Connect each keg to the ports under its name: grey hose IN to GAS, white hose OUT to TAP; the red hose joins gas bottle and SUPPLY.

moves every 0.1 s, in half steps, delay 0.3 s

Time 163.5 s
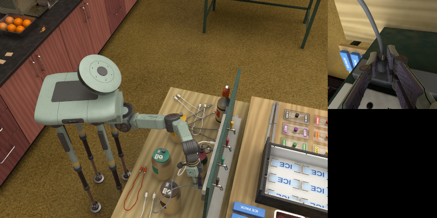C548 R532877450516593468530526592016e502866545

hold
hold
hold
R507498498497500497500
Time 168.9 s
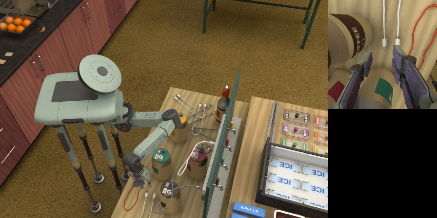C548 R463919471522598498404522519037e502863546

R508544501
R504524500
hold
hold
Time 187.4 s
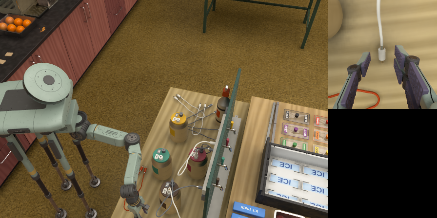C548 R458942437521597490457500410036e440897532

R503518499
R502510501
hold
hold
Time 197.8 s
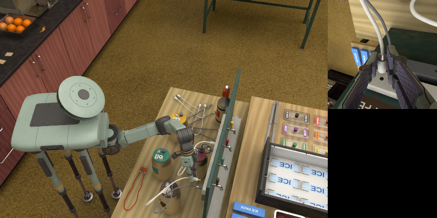C548 R525861453515591462530533590015e490864540

R510502495503502503500
R515502493502502505500
R520502493500502504500
R520500493
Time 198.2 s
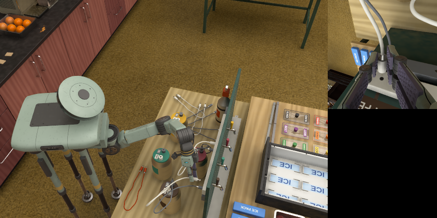C548 R525861453514592462530532590015e490864538

R518500492
R515500495500500500500
R510500497
hold
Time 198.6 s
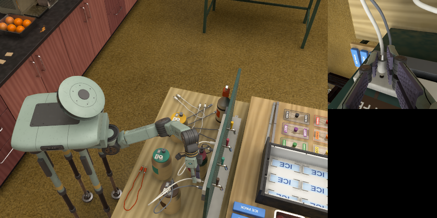C548 R529861451511592463530533590015e490863535

hold
hold
hold
R508500497
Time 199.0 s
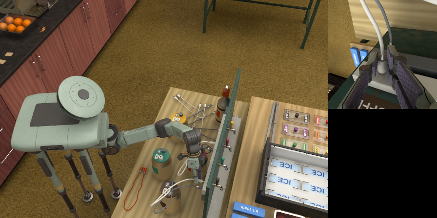C548 R531861451510592463530532590015e490863534

R512500496499498497500
R515500493
R517500494498498495500
R520502493
R523502491
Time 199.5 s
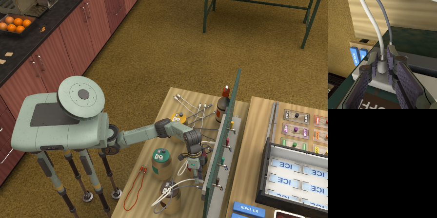C548 R532861450511592463529532590015e490862533

R524502492498498495500
R522502493497498492500
hold
hold
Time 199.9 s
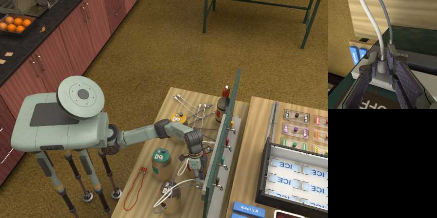C548 R533861450511593464529532590015e490862531

hold
R520502493
R515502493498498495500
R505502498499500497500
R496500500498500499500
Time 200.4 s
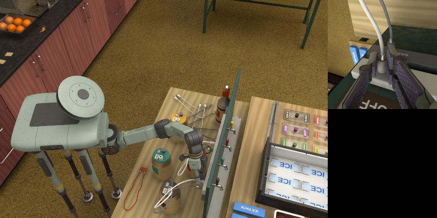C548 R533861450511592464529532590015e490862532

R495500502
hold
hold
R497500501500500500518
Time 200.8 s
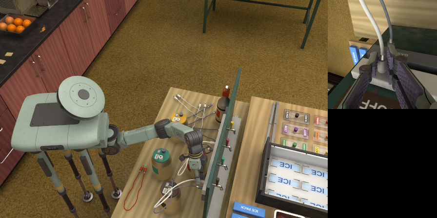C548 R533861450511592463529532590015e490862532

R500500500
hold
hold
R499492504
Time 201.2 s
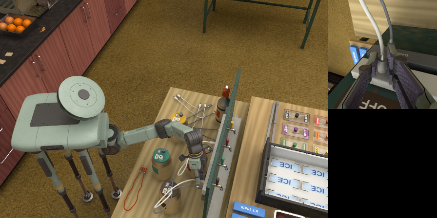C548 R533861450511592463529532590021e490862532

R495484507
R494476510
R493474512
R494476510
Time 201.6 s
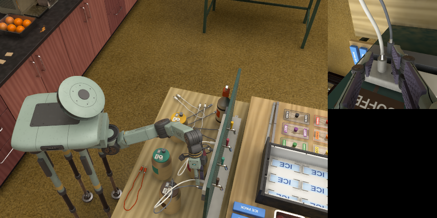C548 R532860451511592463529532590034e489861533

R496482509
hold
R500498500
hold
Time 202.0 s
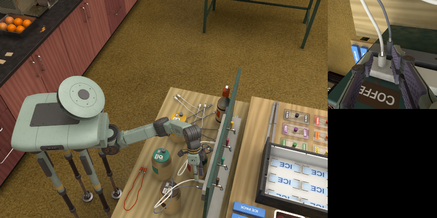C548 R531855453511592463529532590034e488858533

hold
R497486507
R493470512499500497500
R489462517497502490500
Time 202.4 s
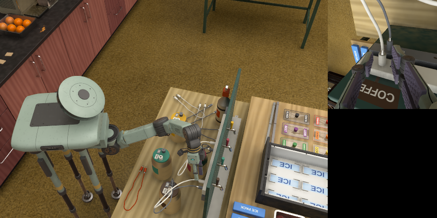C548 R531854453511592463529532590034e488858533

R488466521497504486500
R488478519497504486500
R491490512498502489500
R496498505
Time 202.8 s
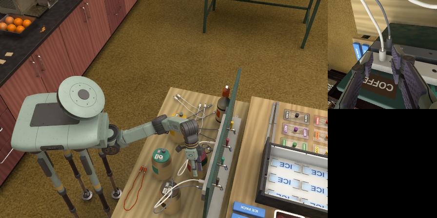C548 R529847457516591461533532589034e486855536

hold
hold
B500501500
B500504500
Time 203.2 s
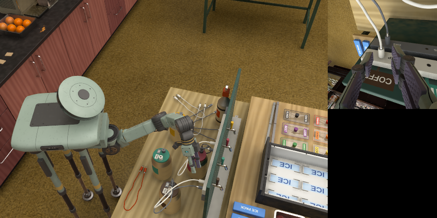C548 R528846458521589460535531588034e486855540

B501507500
R499500502 B503511500
B504514500
B504518500
B505521500
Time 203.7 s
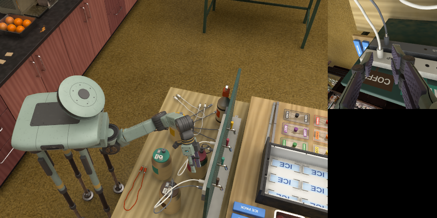C548 R528846460521590461535531588034e486855542

B506524500
B506527500
B507530500
B508533500
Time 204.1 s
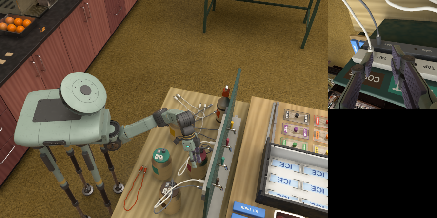C548 R530846469521590461535531588034e488855552

B508535501
B509537500
B509539500
B510541500
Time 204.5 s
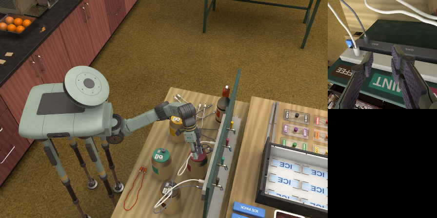C548 R533846482521590461535531588034e491855566

B510542500
B510543500
B510544500
B510545501
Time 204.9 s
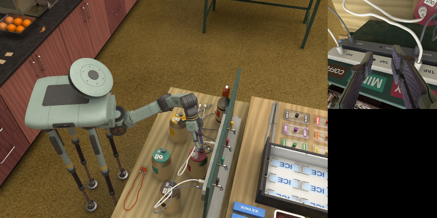C548 R536846500521590461535531588034e494855584

B510544501
B511545500
B511544500
B511544500
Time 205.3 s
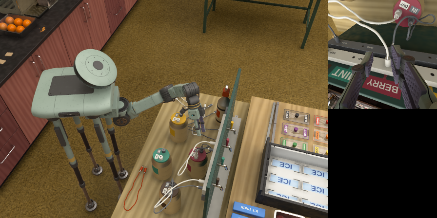C548 R540846520521590461535531589034e498855603

B510542500
B509540500
B509539500
B509538500
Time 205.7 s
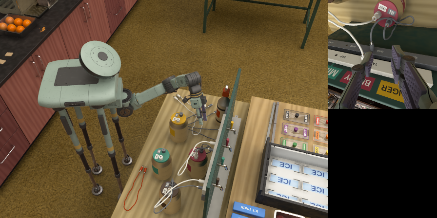C548 R544846539521590461535531589034e502855623

B509536500
B508533500
B507530500
B506528500
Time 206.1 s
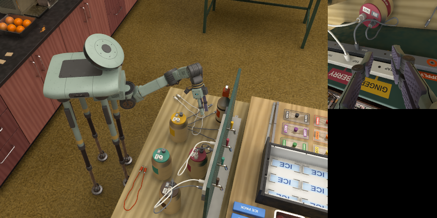C548 R547846556521590460535531589034e505855640

B506525501
B505522501
B504519500
B504515499
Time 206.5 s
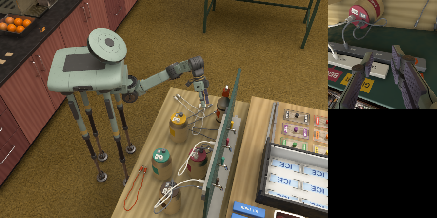C548 R549846570521589460535531588034e507855652

B503511500
B502508500
B501504500
hold
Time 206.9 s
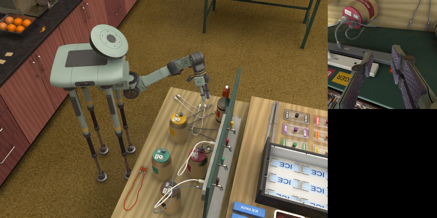C548 R551846577521589460535531588034e509855659

hold
hold
hold
R494510510500506489503
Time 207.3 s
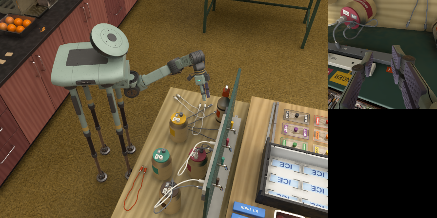C548 R551846579521590461535531589034e509855660

R488524521499512480500
R492554531505518481500
R502582529516524485500
R520598516525522497500
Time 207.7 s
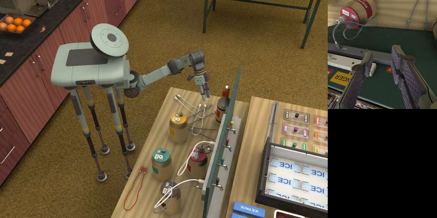C548 R550848580524588460539529587035e510858666

R533598502529514507500
R541600492531508510500e508504469
R543600489528504511500e507504466
R540600490522502509500
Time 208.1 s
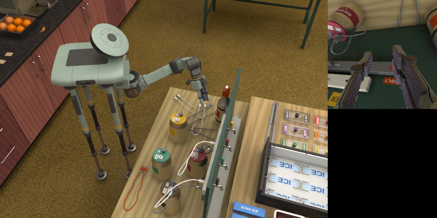C548 R552866585525591468554514583037e513866670

R539604487517502506500
R537606486513500505500
R533610487511500504500
R528606489510500502500
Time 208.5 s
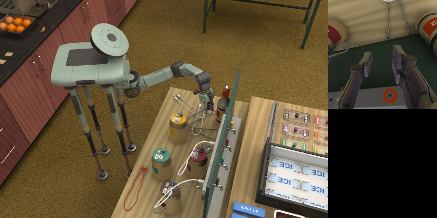C548 R563891582517598487556502583037e515870663

R524604492508500501500
R523602491
R520594493503500499500
R515580495
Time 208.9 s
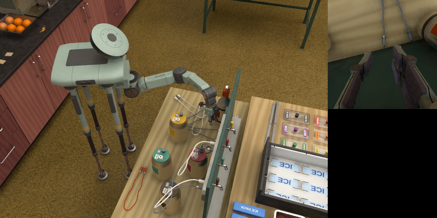C548 R569912580514599494556497583037e518880659

R510562497
R507548498500500500500
R504530500
R503516499e500512500
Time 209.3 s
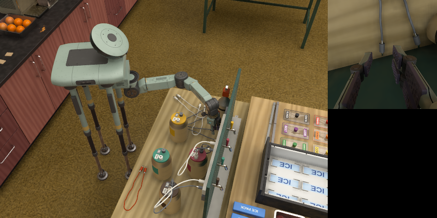C548 R572931579514599496556495583037e520889658

Re500508500
hold
hold
R503518499502500501491
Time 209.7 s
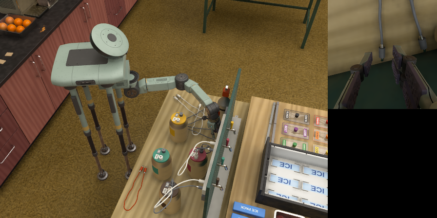C548 R573938579514599496556495583037e520892658

R507538498
R508552497500498500500
R508554497
R506544496
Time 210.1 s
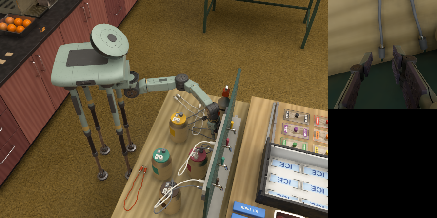C548 R574940578514599497556495583036e520893657

R503530497
R503516499
R502510501
hold
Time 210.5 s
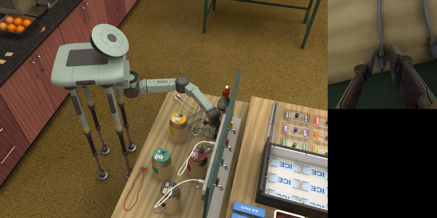C548 R575950578514599497555495583028e520898657

hold
R500500500500500500473
hold
hold
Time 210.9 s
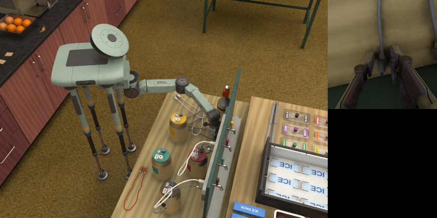C548 R576952578514599497555495583028e520898657

hold
hold
hold
hold
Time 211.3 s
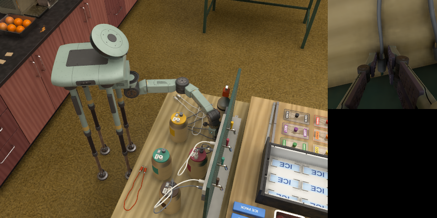C548 R576952578514599497555495583017e520898657

hold
R500488500
R497474501
R492452503499494497500
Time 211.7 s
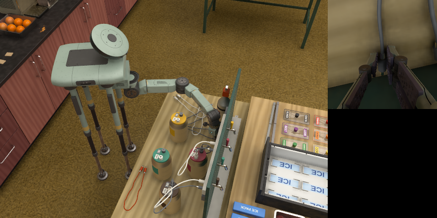C548 R576952578514599497555495583016e520898657

R485438507499486497500
R465434514496472499500e498478527
R445438520493458497500
R438442523493450497500
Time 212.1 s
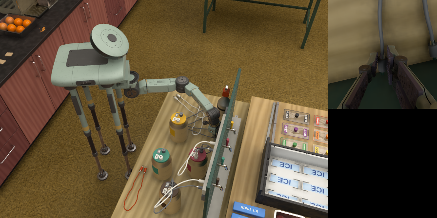C548 R574945578516599496553495585016e520894658

R439442524494446500500
R443442521495444502500e491460522
R445442520495446502500e488442521
R450442519494446504500e487442518
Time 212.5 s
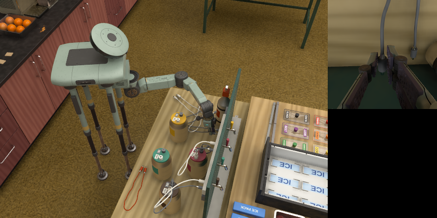C548 R563931583519598497523498597016e519889668

R452440520493444506500e480428520
R454442519493446508500e479434516
R459438518490446509500
R463436518488446510500
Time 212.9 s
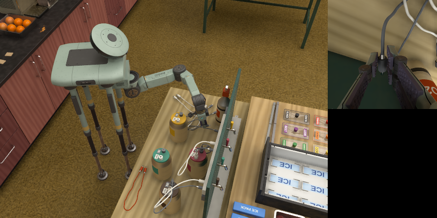C548 R551919587519598500482503598016e516875672

R468436518488446510500
R473434515485448511500
R477432515481448510500
R481432516479452511500
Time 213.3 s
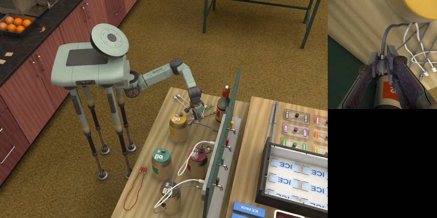C548 R543905591513599499444508583016e512867676

R483430517475452510500
R488430515473454509500e486498537
R490430515471456508500e488506538
R494432515469458508500
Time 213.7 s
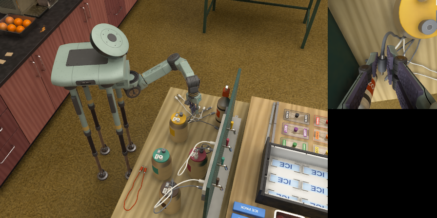C548 R538890594508599488417513554016e507862683

R496428516466458506500
R499428515465462502500
R501428515463462501500
R501428515464464499500
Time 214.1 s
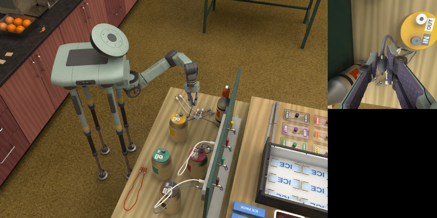C548 R536875598510595469404517520016e503862692

R502428516463464496500
R502428516464464495500
R502426518464464493500
R499424519465464491500
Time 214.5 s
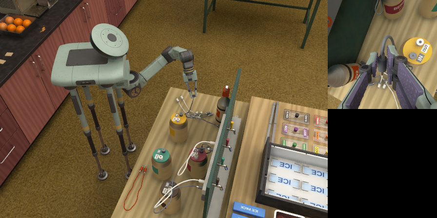C548 R536859601522583449403518487016e497861703

R495426519467462492500
R494426521469458490500e461484528
R490426522472458489500e475488516
R484428524474456490500e476480508
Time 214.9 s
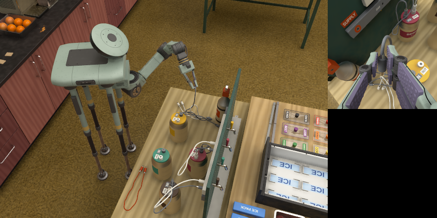C548 R536843605543566438412516456016e488858711

R481430527476452491500e482472497
R477434526479450492500e497468480
R474440524482448495500e508464462
R474450522485450494500e500458460
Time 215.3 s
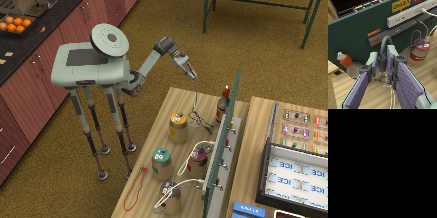C548 R533827610567550445432510427016e482853713

R478464517490456494500e482452469
R486480510493466495500e483460476
R492490505495476496500e505480476
R497496501499488497500e513496482
